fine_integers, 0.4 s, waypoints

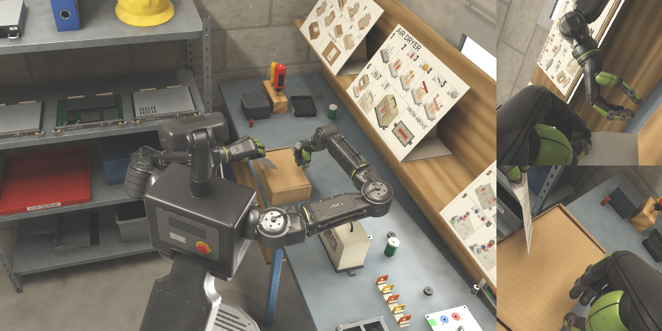R 490 -177 973, -5 -7 -100, 64 76 -9, 17, tips 15 31 124, 21 63 125, 4 63 125, -13 63 122, -27 65 109. L 414 -36 1030, 73 -35 -59, -27 65 -71, 0, tips 17 -43 122, 21 -54 125, 4 -48 124, -11 -43 119, -27 -50 110. Base. Camera -787 -448 2121, 69 26 -67, 39 -92 4
48991,-17722,97292,-10635,-29276,1294,1657,1518,3098,12417,2146,6255,12517,368,6254,12518,-1270,6305,12151,-2734,6505,10907,41354,-3581,103047,-7249,22244,-8140,0,1703,-4299,12173,2136,-5356,12453,411,-4767,12371,-1102,-4334,11880,-2743,-4951,10958,0,0,0

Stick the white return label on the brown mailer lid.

47311,-19882,98121,-10609,-29244,1322,1714,1538,3068,12427,2149,6263,12516,378,6321,12551,-1269,6387,12144,-2727,6548,10904,44338,-8133,104772,-6060,21888,-8180,0,1603,-6898,10873,1881,-2970,11132,611,-2968,10971,-1146,-4390,11915,-2749,-4944,10958,4,3,0
